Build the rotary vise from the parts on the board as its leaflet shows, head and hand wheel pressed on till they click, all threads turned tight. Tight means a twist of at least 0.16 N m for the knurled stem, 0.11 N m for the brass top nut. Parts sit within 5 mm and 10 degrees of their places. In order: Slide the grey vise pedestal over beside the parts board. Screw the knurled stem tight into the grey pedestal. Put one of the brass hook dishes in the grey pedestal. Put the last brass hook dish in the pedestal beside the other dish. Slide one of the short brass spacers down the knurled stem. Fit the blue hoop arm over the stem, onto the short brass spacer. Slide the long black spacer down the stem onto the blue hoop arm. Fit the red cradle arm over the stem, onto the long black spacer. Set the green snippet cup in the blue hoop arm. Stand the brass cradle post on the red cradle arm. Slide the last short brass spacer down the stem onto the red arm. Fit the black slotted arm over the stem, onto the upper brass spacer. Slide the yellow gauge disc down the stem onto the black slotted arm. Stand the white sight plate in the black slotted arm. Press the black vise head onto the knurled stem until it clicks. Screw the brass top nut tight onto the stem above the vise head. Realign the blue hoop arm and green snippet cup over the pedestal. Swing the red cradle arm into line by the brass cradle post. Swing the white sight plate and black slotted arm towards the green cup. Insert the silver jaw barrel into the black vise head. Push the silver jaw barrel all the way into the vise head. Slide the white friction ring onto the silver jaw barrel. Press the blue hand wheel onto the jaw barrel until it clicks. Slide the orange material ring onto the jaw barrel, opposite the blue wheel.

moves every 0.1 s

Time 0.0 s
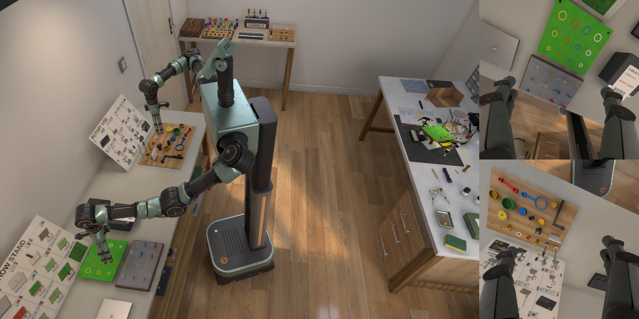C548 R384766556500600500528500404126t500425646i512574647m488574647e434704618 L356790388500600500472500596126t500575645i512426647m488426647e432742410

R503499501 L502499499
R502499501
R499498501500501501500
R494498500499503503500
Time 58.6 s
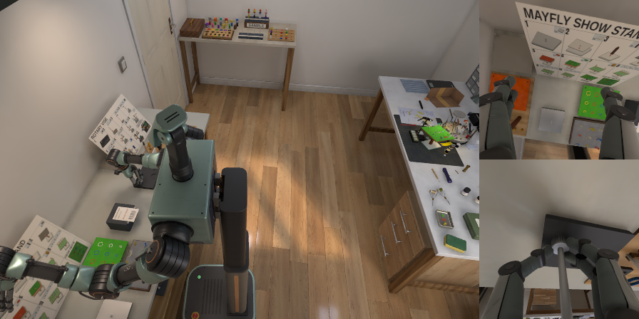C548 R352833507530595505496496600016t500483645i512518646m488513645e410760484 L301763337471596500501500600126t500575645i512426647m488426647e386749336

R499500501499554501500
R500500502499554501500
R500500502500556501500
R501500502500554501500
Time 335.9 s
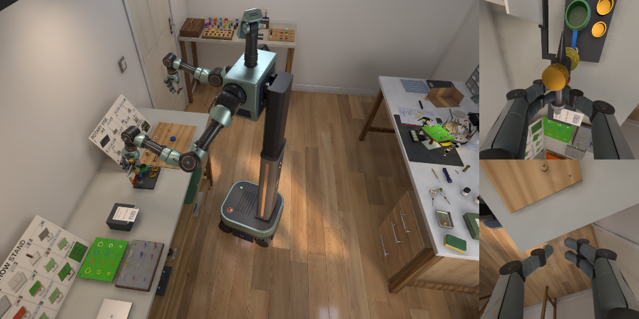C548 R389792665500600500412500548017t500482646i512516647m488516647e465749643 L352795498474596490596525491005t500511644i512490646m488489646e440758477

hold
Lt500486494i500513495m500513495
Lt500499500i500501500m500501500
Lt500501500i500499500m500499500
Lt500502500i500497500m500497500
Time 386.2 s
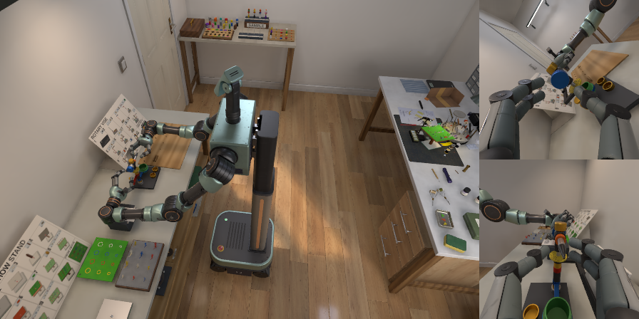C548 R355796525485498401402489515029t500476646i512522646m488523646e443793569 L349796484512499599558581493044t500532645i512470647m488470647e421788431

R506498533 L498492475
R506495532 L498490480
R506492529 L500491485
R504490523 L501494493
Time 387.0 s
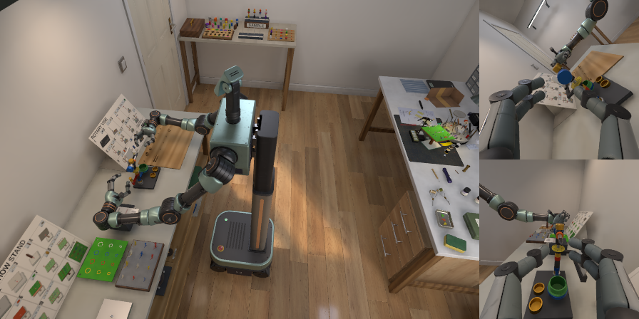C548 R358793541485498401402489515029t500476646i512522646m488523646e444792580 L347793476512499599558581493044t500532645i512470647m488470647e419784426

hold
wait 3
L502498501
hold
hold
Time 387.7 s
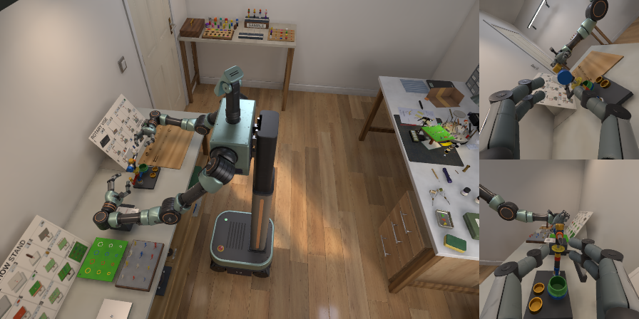C548 R358793541485498401402489515029t500476646i512522646m488523646e444792580 L348793477513499599558581493044t500532645i512470647m488470647e420785426

hold
hold
hold
hold
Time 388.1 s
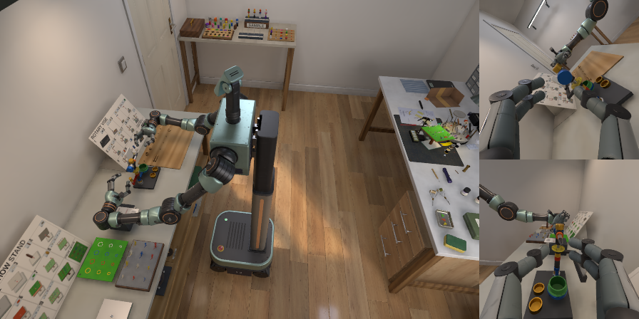C548 R358793541485498401402489515029t500476646i512522646m488523646e444792580 L348793477513499599558581493044t500532645i512470647m488470647e420785426

hold
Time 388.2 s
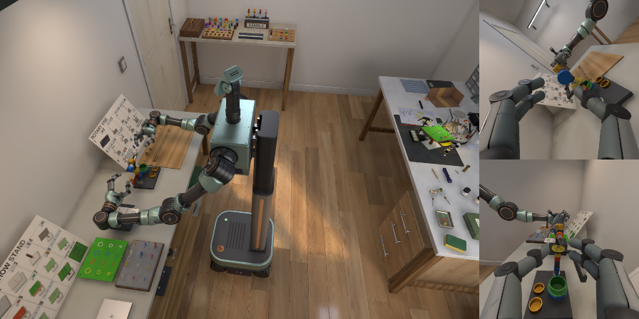C548 R358793541485498401402489515029t500476646i512522646m488523646e444792580 L348793477513499599558581493044t500532645i512470647m488470647e420785426

hold
R501499500
done
